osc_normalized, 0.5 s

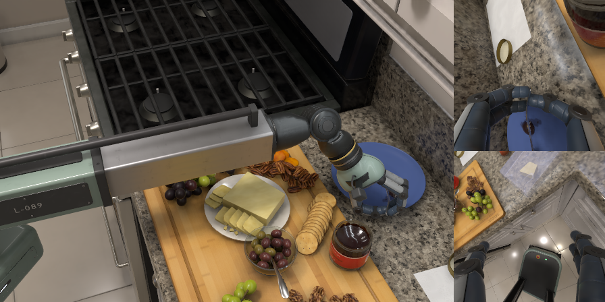R 510 -7 1100, 28 34 -90, 28 -92 -26, 126, tips 0 -75 146, 12 74 147, -12 74 147. L 729 639 955, 69 2 -72, -70 -24 -67, 0, tips 0 6 128, 12 -6 130, -12 -9 129. Camera 717 -99 1788, -30 64 -71, 90 43 1

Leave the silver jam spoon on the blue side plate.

[0.000, 0.000, 0.000, 0.000, 0.000, 0.000, -1.00, 0.000, 0.000, 0.000, 0.000, 0.000, 0.000, 0.000, 0.000, 0.000, -0.003, 0.001, -0.003, 0.009, 0.014, -0.001, 1.00, 0.000, 0.000, 0.000, 0.000, 0.000, 0.000, 0.000, 0.000, 0.000]
